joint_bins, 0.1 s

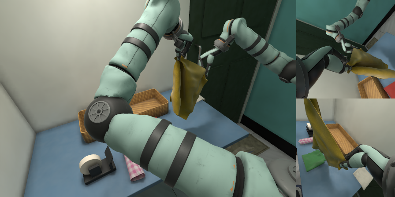R joints 81 35 -27 82 115 -111 67, 564 -41 1058, -35 28 -89, 82 54 -16, 0, tips 13 34 106, 18 41 105, 4 40 107. L joints 96 63 -41 96 128 -87 1, 536 109 1175, 34 -6 -94, -17 98 -12, 0, tips 12 -31 105, 17 -40 105, 3 -39 106. Torso joints 195. Base. Camera 88 427 1370, 77 -31 -56, -42 -91 -8

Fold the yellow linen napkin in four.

131 130 126 129 126 126 129 0 128 128 128 128 128 128 128 128 128 128 128 127 129 125 128 130 0 128 128 128 128 128 128 128 128 128 128 128 128 128
